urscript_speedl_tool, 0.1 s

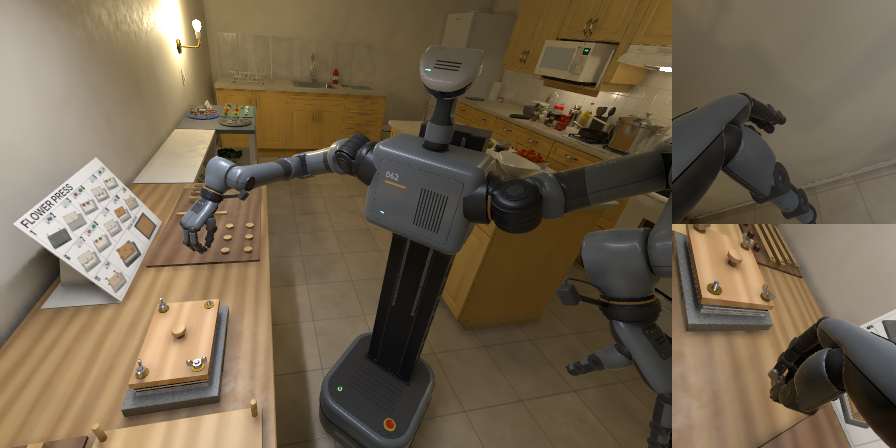R -340 559 734, 0 100 0, -57 0 -82, 8, tips 17 34 123, 25 60 125, 6 57 125, -14 43 57. L 444 432 251, 0 100 1, -42 -1 91, 96, tips 17 13 122, 29 -106 123, 6 -107 125, -18 -107 121. Camera 1548, 4 53 85, 100 -8 0

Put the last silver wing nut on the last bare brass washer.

speedl(in_tool([0.202, 0.181, -0.038, -0.01, -0.04, -1.00]), a=5) # right
rq_move(255) # right
set_thumb([0.000, 0.000, 0.000]) # right
set_index([0.000, 0.000, 0.000]) # right
set_middle([0.000, 0.000, 0.000]) # right
set_ring([0.000, 0.000, 0.000]) # right
speedl(in_tool([0.000, 0.000, 0.000, 0.00, 0.00, 0.00]), a=5) # left
rq_move(0) # left
set_thumb([0.000, 0.000, 0.000]) # left
set_index([0.000, 0.000, 0.000]) # left
set_middle([0.000, 0.000, 0.000]) # left
set_ring([0.000, 0.000, 0.000]) # left
